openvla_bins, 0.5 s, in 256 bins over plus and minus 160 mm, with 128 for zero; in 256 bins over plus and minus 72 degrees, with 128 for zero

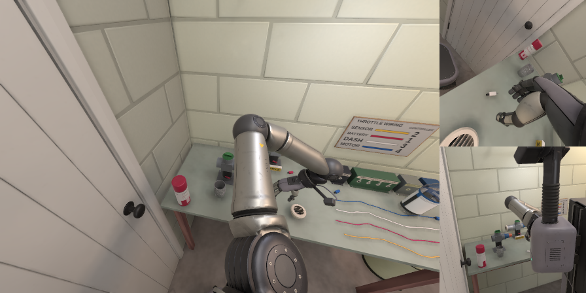R 241 200 603, -1 76 65, -98 -12 13, 43, tips 12 12 105, 18 67 106, 3 67 105, -10 68 102. Base. Head -57 41. Camera 642, 0 -75 -66

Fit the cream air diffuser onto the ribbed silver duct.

180 149 129 129 98 101 239 128 122 128 128 135 128 128 135 128 128 134 128 128 128 128 128 128
